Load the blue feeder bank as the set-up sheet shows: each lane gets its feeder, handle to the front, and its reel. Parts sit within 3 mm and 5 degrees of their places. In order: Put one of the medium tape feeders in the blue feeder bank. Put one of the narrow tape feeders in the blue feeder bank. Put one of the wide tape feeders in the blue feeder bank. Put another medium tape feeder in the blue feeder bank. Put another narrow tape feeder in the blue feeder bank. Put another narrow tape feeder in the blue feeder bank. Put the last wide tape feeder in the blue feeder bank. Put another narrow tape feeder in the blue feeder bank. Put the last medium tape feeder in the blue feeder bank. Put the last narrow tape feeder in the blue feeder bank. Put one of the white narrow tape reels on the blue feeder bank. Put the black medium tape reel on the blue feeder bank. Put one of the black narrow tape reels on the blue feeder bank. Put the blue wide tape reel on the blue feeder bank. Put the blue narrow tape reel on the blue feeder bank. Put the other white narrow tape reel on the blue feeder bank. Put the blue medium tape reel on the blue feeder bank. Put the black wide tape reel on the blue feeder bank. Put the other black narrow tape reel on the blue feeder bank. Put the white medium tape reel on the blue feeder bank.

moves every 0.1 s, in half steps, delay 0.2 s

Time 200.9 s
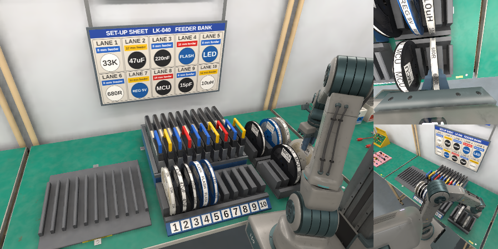C535 R631666454500600500596500529012e598561387

R500386500
R500388500
R500390500
R499390503
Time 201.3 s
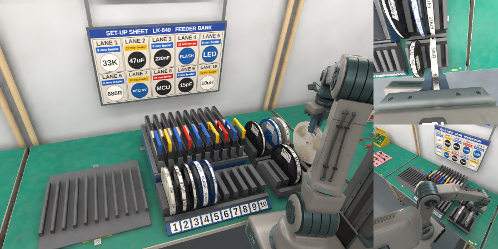C535 R631643454500600500596500529012e597558377

R499388503
R494390500
R478394497
R456402497
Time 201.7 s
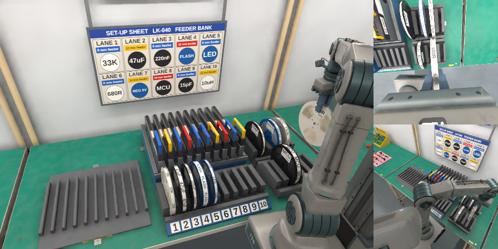C535 R630619454500600500596500529012e596558373

R430422494
R409444491
R396468489
R391486487
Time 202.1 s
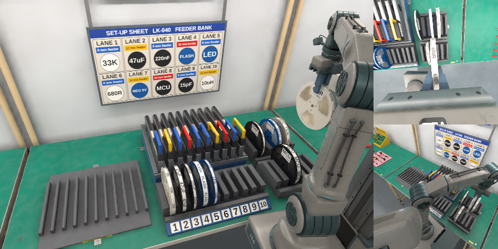C535 R617602453500600500596500529012e595557369

R390504485
R392516480
R396530476
R401542474e490500478
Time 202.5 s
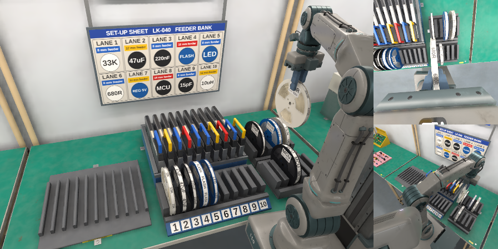C535 R594602449501600500596499529012e594557363

R406550470
R412558468
R415564465499498503500
R419568466
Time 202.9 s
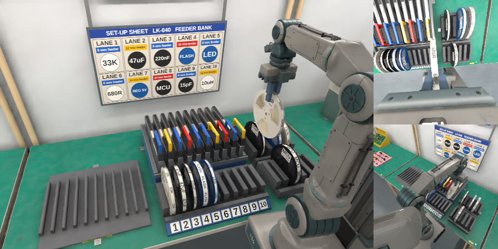C535 R573612444501600500596499529012e593557358

R423570464
R425574464
R429576462
R431578463
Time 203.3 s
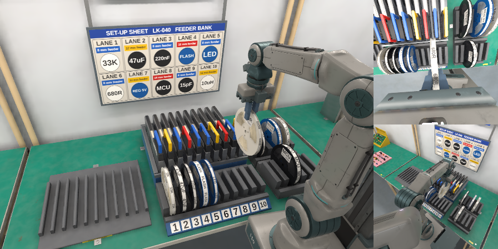C535 R556628436500600500596500529012e592557357

R435578462
R438576463
R448564468
R459548476
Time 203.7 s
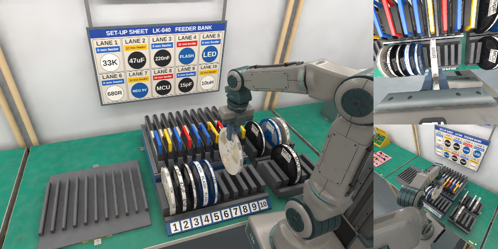C535 R542645428500600500596500529012e590557361

R479524489
hold
hold
hold
